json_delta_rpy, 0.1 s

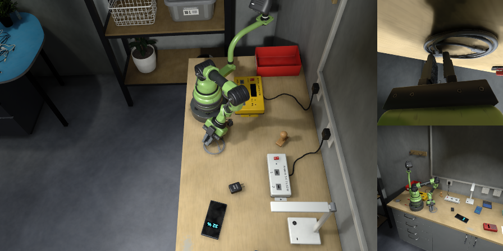R 144 -145 27, -8 -60 -80, 98 7 -16, 14. Camera 731 -630 1265, -47 32 -82, 67 74 -10

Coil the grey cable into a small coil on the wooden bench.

{"arm": {"grip": 0.00}}
